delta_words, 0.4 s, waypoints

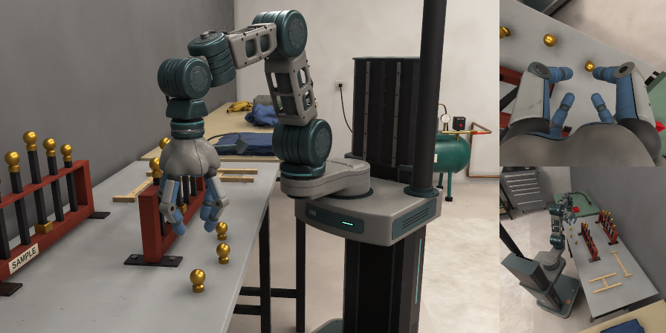R -115 314 807, 0 100 1, -52 1 -86, 55, tips 0 -37 157, 37 0 157, 0 37 157, -36 0 158. Base. Camera 452, -1 26 97, 100 3 0

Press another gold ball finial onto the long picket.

R right 5 down 68 near 18 tipnear 1 open 1t500500499i500500500m500500500r499500500 B500500500
